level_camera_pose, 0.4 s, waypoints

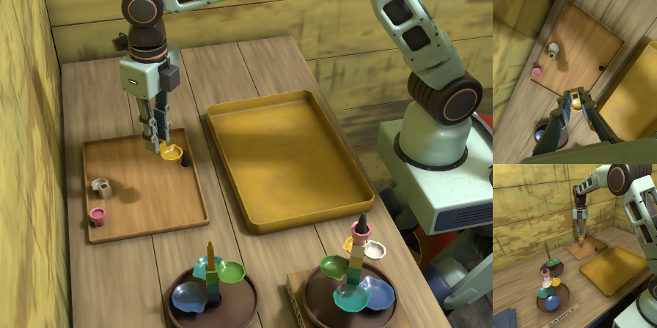R -168 783 956, -2 100 0, 50 1 87, 19. Base. Camera 1746, 0 66 75, 100 0 0
R458696489498600500550501587019 B500500500

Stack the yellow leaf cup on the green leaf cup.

R467688466499600500581501559000
